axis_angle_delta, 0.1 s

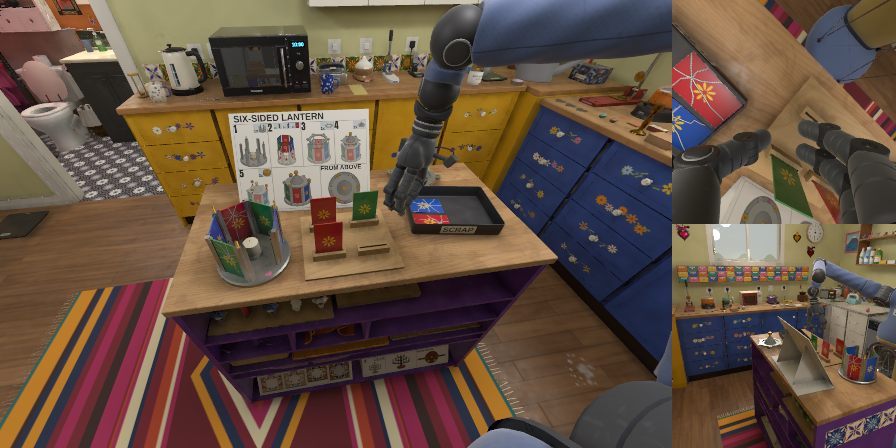R 626 -287 133, -10 14 -98, -56 81 17, 29, tips 0 -26 176, 15 25 178, -15 25 178. Camera 137 -22 554, 72 -13 -68, -18 -98 0

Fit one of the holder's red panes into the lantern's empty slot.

position: -1.2 6.2 1.4; rotation: -0.13 -0.11 0.99 16.7; gripper: 3.0; thumb: 0.0 0.0 0.0; index: 0.0 0.0 0.0; middle: 0.0 0.0 0.0
